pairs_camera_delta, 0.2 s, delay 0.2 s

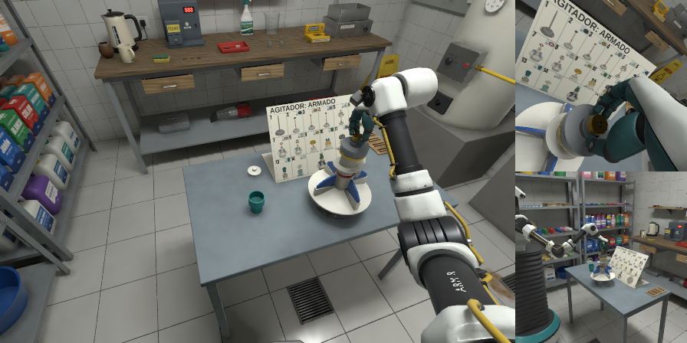R 294 -103 721, 1 72 69, -10 -69 72, 32, tips 15 23 124, 24 71 125, 7 70 125, -10 40 66, -22 39 60. Base. Head -18 42. Camera 733, 1 -72 -70

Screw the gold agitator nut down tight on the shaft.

position x=+2 y=-1 z=+0 rotation rx=+0.2 ry=-32.7 rz=-30.8 grip=-1 thumb thumb_x=+0 thumb_y=+0 thumb_z=+0 index index_x=+0 index_y=+0 index_z=+0 middle middle_x=+0 middle_y=+0 middle_z=+0 ring ring_x=+0 ring_y=+0 ring_z=-1 little little_x=+0 little_y=+0 little_z=+0 | base forward=+0 left=+0 turn_left=+0.0
